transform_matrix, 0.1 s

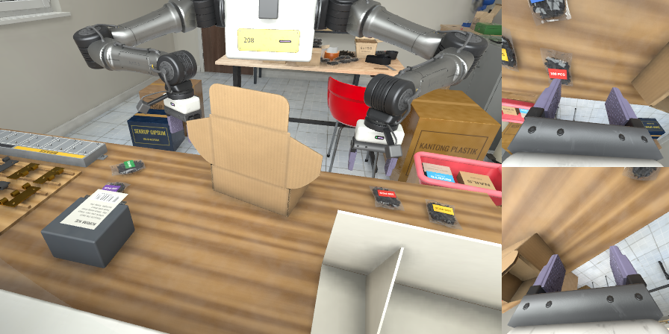R 451 -185 124, 0 0 -100, -57 -82 0, 74. L 521 295 108, 0 0 -100, -12 -99 0, 73. Base. Camera 1151 102 480, -83 -12 -54, -15 99 1
right matrix: 0.821 -0.571 0.003 0.451 -0.571 -0.821 0.004 -0.185 0.000 -0.005 -1.000 0.124; gripper: 0.074
left matrix: 0.992 -0.123 -0.003 0.521 -0.123 -0.992 -0.004 0.295 -0.002 0.005 -1.000 0.108; gripper: 0.073
base: 0.000 0.000 0.000

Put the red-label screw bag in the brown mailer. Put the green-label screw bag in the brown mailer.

right matrix: 0.751 -0.660 0.000 0.462 -0.660 -0.751 -0.005 -0.245 0.004 0.003 -1.000 0.124
left matrix: 0.999 -0.045 -0.003 0.513 -0.045 -0.999 -0.005 0.351 -0.003 0.005 -1.000 0.096
